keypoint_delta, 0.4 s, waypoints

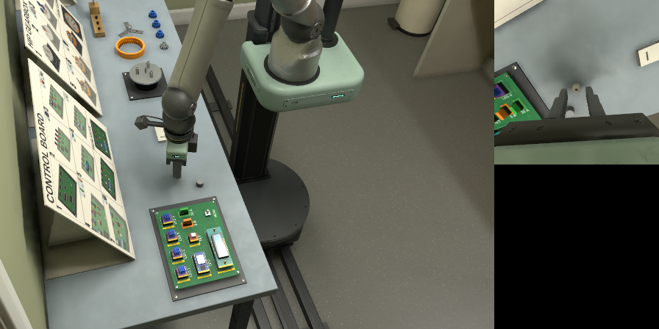R -56 1047 866, 0 100 0, 0 0 100, 32. Base. Camera 1087, 9 76 65, 99 -11 0

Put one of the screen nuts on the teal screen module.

R499518500501500500501501500 B500500500
